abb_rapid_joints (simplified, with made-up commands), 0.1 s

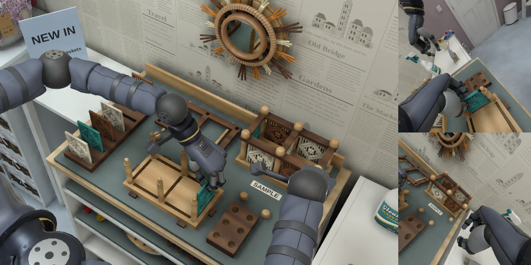R joints 83 75 -78 97 84 -59 8, 568 -397 1017, 1 0 -100, 96 26 1, 9, tips 15 30 124, 15 64 125, 6 44 74, -10 40 66, -21 39 59. L joints 80 4 -88 78 86 -51 -9, 498 -179 934, -1 -3 -100, -15 99 -3, 3, tips 15 -38 124, 24 -56 125, 6 -56 125, -10 -42 56, -22 -42 51. Torso joints 687. Base. Camera -23 -618 1931, 48 43 -76, 68 -74 1
T_ROB_R: MoveAbsJ [83.4,74.6,-77.7,97.3,83.9,-58.8,8.3], v10, fine, tool0;
T_ROB_R: g_MoveTo 9.3;
T_ROB_R: Set_thumb [14.9,29.6,123.9];
T_ROB_R: Set_index [15.2,64.1,125.3];
T_ROB_R: Set_middle [6.4,43.6,74.1];
T_ROB_R: Set_ring [-9.7,40.0,65.7];
T_ROB_R: Set_little [-21.4,38.8,59.3];
T_ROB_L: MoveAbsJ [80.0,3.7,-87.6,78.3,85.9,-51.4,-8.8], v10, fine, tool0;
T_ROB_L: g_MoveTo 3.3;
T_ROB_L: Set_thumb [15.0,-37.9,124.3];
T_ROB_L: Set_index [23.8,-56.2,125.2];
T_ROB_L: Set_middle [5.6,-56.3,125.1];
T_ROB_L: Set_ring [-10.3,-42.0,56.1];
T_ROB_L: Set_little [-21.9,-41.8,50.8];
Set_torso [687.1];
Set_base [0.0,0.0,0.0];

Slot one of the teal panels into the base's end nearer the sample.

T_ROB_R: MoveAbsJ [83.3,74.6,-77.7,97.2,83.9,-58.8,8.3], v10, fine, tool0;
T_ROB_R: g_MoveTo 9.4;
T_ROB_R: Set_thumb [15.2,29.9,124.0];
T_ROB_R: Set_index [15.2,63.2,125.2];
T_ROB_R: Set_middle [6.4,43.3,73.9];
T_ROB_R: Set_ring [-9.8,40.0,65.5];
T_ROB_R: Set_little [-20.9,38.9,59.1];
T_ROB_L: MoveAbsJ [79.6,3.6,-87.7,78.0,85.6,-51.1,-9.0], v30, fine, tool0;
T_ROB_L: g_MoveTo 0.0;
T_ROB_L: Set_thumb [16.1,-50.2,120.0];
T_ROB_L: Set_index [22.2,-49.6,122.6];
T_ROB_L: Set_middle [5.7,-50.2,122.5];
T_ROB_L: Set_ring [-10.6,-42.2,56.0];
T_ROB_L: Set_little [-21.4,-41.4,51.1];
